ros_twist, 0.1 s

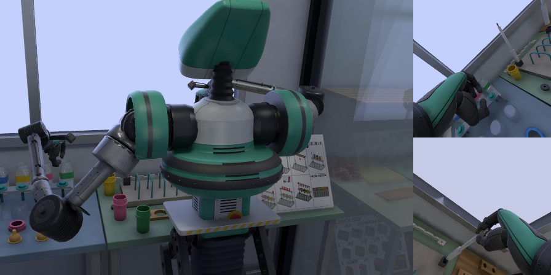R 570 -127 313, 25 1 -97, 97 3 25, 3, tips 14 38 124, 24 54 125, 6 58 125, -10 42 56, -22 42 51. L 415 421 195, 29 -10 -95, -90 31 -30, 6, tips 18 -32 106, 18 -63 108, 7 -43 74, -10 -40 66, -21 -39 60. Base. Camera -945 391 724, 89 -33 -31, -32 -94 6

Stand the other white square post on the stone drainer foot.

right_twist: {linear: {x: 0.007, y: 0.006, z: -0.006}, angular: {x: 0.00, y: 0.00, z: 0.00}}
right_gripper: {position: 0.000}
right_thumb: {thumb_x: 0.000, thumb_y: 0.000, thumb_z: 0.000}
right_index: {index_x: 0.000, index_y: 0.000, index_z: 0.000}
right_middle: {middle_x: 0.000, middle_y: 0.000, middle_z: 0.000}
right_ring: {ring_x: 0.000, ring_y: 0.000, ring_z: 0.000}
right_little: {little_x: 0.000, little_y: 0.000, little_z: 0.000}
left_twist: {linear: {x: 0.000, y: 0.000, z: 0.000}, angular: {x: 0.00, y: 0.00, z: 0.00}}
left_gripper: {position: 0.006}
left_thumb: {thumb_x: 0.000, thumb_y: 0.000, thumb_z: 0.000}
left_index: {index_x: 0.000, index_y: 0.000, index_z: 0.000}
left_middle: {middle_x: 0.000, middle_y: 0.000, middle_z: 0.000}
left_ring: {ring_x: 0.000, ring_y: 0.000, ring_z: 0.000}
left_little: {little_x: 0.000, little_y: 0.000, little_z: 0.000}
cmd_vel: {linear: {x: 0.000, y: 0.000}, angular: {z: 0.00}}
